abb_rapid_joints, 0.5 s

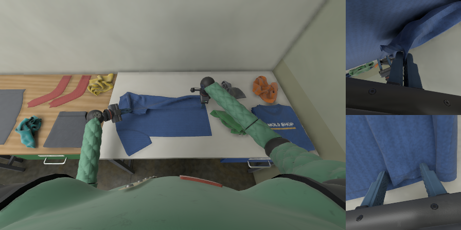R joints 27 29 -42 89 38 -92 -55, 742 -214 838, 1 -1 -100, 100 0 1, 55. L joints -9 15 9 106 70 -66 77, 643 293 901, 55 -69 -47, 80 26 55, 4. Torso joints 931. Base. Head 0 58. Camera 129 0 1675, 52 0 -85, 0 -100 0
T_ROB_R: MoveAbsJ [26.8,29.1,-41.9,89.5,38.0,-91.9,-54.6], vmax, fine, tool0;
T_ROB_R: g_MoveTo 55.4;
T_ROB_L: MoveAbsJ [-8.8,14.5,9.4,106.0,69.5,-65.7,77.1], vmax, fine, tool0;
T_ROB_L: g_MoveTo 4.0;
Set_torso [930.9];
Set_base [0.0,0.0,0.0];
Set_head [0.0,58.0];

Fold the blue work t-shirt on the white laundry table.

T_ROB_R: MoveAbsJ [26.9,29.1,-41.9,89.5,38.0,-92.0,-54.6], vmax, fine, tool0;
T_ROB_R: g_MoveTo 47.4;
T_ROB_L: g_MoveTo 5.4;
Set_base [0.0,0.1,0.0];
Set_head [0.1,58.0];
